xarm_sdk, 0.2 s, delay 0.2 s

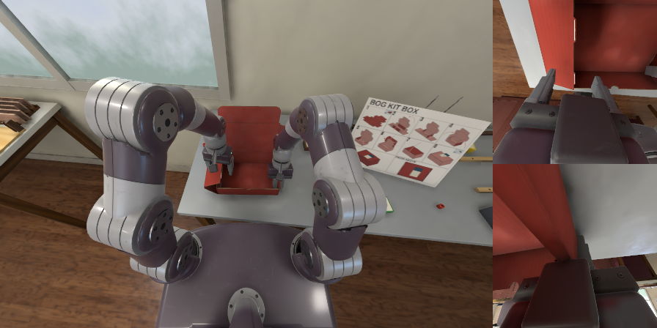R 331 -134 25, -38 0 -93, -2 -100 0, 14. L 366 102 128, -5 1 -100, -19 -98 0, 72. Base. Head 0 57. Camera 10 1 714, 54 0 -84, 0 -100 0
right.set_servo_cartesian([330.7, -134.0, 25.4, 179.9, 22.2, -1.0])
right.set_gripper_position(123)
left.set_servo_cartesian([365.8, 102.0, 127.7, -180.0, 3.1, -11.0])
left.set_gripper_position(651)
base.move(0.0, 0.0, 0.0)
head.move(0.1, 57.0)

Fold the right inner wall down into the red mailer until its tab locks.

right.set_servo_cartesian([326.4, -133.9, 16.6, 179.9, 23.3, -1.0])
right.set_gripper_position(106)
left.set_servo_cartesian([380.4, 76.6, 124.6, -180.3, 1.1, -48.9])
